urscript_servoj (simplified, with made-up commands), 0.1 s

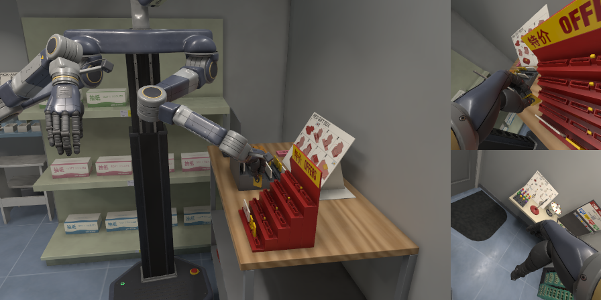R joints 43 81 -59 101 57 -97 44, 532 -193 414, 0 0 -100, 100 0 0, 96, tips 15 -12 123, 21 106 124, 4 106 125, -13 107 122, -28 104 102. L joints -41 74 108 82 -131 -79 103, 357 350 184, -24 17 -95, 67 -68 -29, 1, tips 15 -40 124, 23 -56 125, 6 -56 125, -10 -43 56, -22 -42 51. Torso joints 701. Base. Camera 1415 -48 700, -91 24 -35, 25 97 1
right: servoj([0.7573, 1.4105, -1.0314, 1.7653, 0.9883, -1.6935, 0.7657])
right: rq_move(0)
right: set_thumb([0.015, -0.012, 0.123])
right: set_index([0.021, 0.106, 0.124])
right: set_middle([0.004, 0.106, 0.125])
right: set_ring([-0.013, 0.107, 0.122])
right: set_little([-0.028, 0.104, 0.102])
left: servoj([-0.7091, 1.2945, 1.8860, 1.4365, -2.2914, -1.3824, 1.7917])
left: rq_move(252)
left: set_thumb([0.015, -0.040, 0.124])
left: set_index([0.023, -0.056, 0.125])
left: set_middle([0.006, -0.056, 0.125])
left: set_ring([-0.010, -0.043, 0.056])
left: set_little([-0.022, -0.042, 0.051])
set_torso([0.701])
set_base([0.000, 0.000, 0.0000])

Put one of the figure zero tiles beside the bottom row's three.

right: servoj([0.7560, 1.4129, -1.0293, 1.7639, 0.9901, -1.6950, 0.7656])
left: servoj([-0.7799, 1.2774, 1.8691, 1.3719, -2.2908, -1.2829, 1.7664])
left: rq_move(255)
left: set_thumb([0.015, -0.050, 0.121])
left: set_index([0.023, -0.051, 0.124])
left: set_middle([0.006, -0.052, 0.123])
left: set_ring([-0.011, -0.042, 0.056])
set_base([0.000, 0.000, -0.0001])
